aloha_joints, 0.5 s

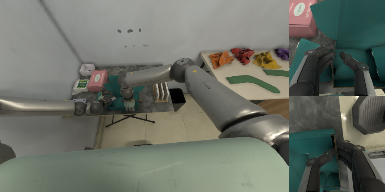R joints 79 -3 -110 78 -68 -9 -2, 469 72 64, 4 0 -100, -99 11 -4, 0, tips 0 -9 141, 23 5 146, 0 6 146, -23 7 146. L joints 82 53 -134 115 9 -50 -167, 559 233 102, 74 -9 -67, -12 -99 0, 13, tips 0 16 145, 23 -14 146, 0 -14 147, -23 -14 146. Torso joints 779. Camera 123 -4 753, 54 -4 -84, -8 -100 0
[1.430, 0.930, -2.346, 2.007, 0.165, -0.873, -2.922, 0.10, 0.000, 0.016, 0.145, 0.023, -0.014, 0.146, 0.000, -0.014, 0.147, -0.023, -0.014, 0.146, 1.387, -0.056, -1.923, 1.356, -1.191, -0.150, -0.038, 0.00, 0.000, -0.009, 0.141, 0.023, 0.005, 0.146, 0.000, 0.006, 0.146, -0.023, 0.007, 0.146, 0.779]

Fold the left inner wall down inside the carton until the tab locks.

[1.580, 1.162, -2.215, 2.045, -0.206, -0.544, -2.696, 0.27, 0.000, 0.028, 0.145, 0.023, -0.027, 0.146, 0.000, -0.027, 0.147, -0.023, -0.026, 0.146, 1.381, -0.059, -1.928, 1.347, -1.184, -0.152, -0.043, 0.00, 0.000, 0.008, 0.132, 0.023, -0.006, 0.141, 0.000, -0.005, 0.141, -0.023, -0.005, 0.141, 0.777]
